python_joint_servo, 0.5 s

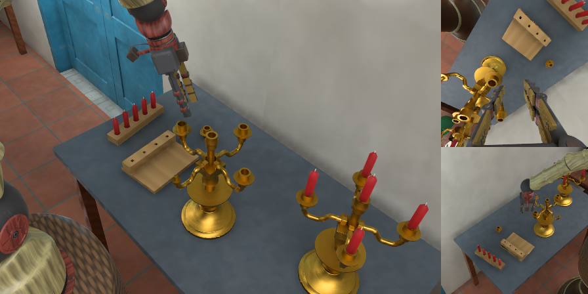R joints -32 8 37 90 -25 42 90, 551 232 1045, 22 -20 -96, 65 76 -1, 47. Torso joints 294. Base. Camera 64 -450 1700, 48 53 -70, 77 -64 4
arm.servo_j([-0.557, 0.133, 0.654, 1.572, -0.434, 0.740, 1.579])
arm.gripper.move(0.047)
torso.move(0.294)
base.move(0.000, 0.000, 0.000)

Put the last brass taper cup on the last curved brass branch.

arm.servo_j([-0.568, 0.408, 0.634, 1.334, -0.440, 0.725, 1.593])
